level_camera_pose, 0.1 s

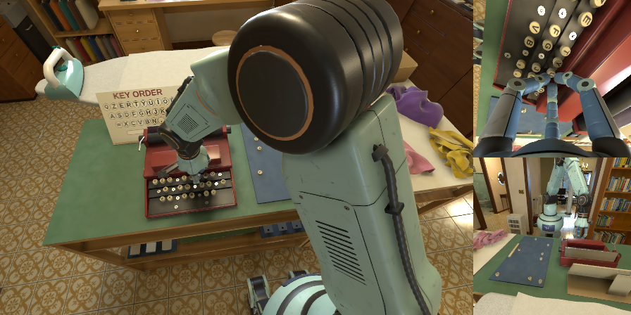R -128 603 348, -2 99 14, -14 -14 98, 8, tips 0 -12 147, 11 6 147, -10 6 147. Base. Head -8 56. Camera 1515, 0 83 56, 100 0 0
R468651337498599514486486598008t500500500i500500500m500500500 B500500500 E500500

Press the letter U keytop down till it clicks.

R468651337498599514486486598009i499500499m500501500 E500499
